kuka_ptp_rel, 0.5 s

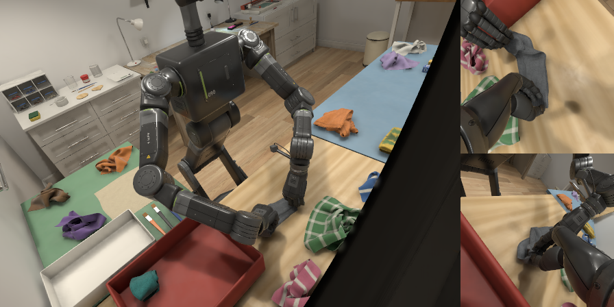R joints 53 40 -61 66 106 -86 -98, 450 -225 848, -4 9 -100, -41 91 10, 0, tips 17 43 123, 21 57 126, 4 55 124, -13 51 122, -27 53 109. L joints 49 7 -64 74 51 -81 -25, 438 -27 819, -6 37 -93, -16 91 38, 14, tips 15 -32 125, 21 -60 125, 4 -61 124, -12 -62 122, -28 -65 109. Torso joints 358. Base. Camera 843 -561 1619, -63 44 -64, 68 72 -17

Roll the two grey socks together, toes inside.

R: PTP_REL {A1 0.03, A2 -0.05, A3 0.00, A4 -0.12, A5 0.01, A6 -0.04, A7 -0.06}
L: PTP_REL {A1 -1.60, A2 4.98, A3 0.84, A4 5.52, A5 0.72, A6 -0.83, A7 -0.18}
L: GRIP(15.4)
L: SET_index({index_x -0.2, index_y -2.7, index_z 0.7})
L: SET_middle({middle_x 1.1, middle_y -0.4, middle_z 1.4})
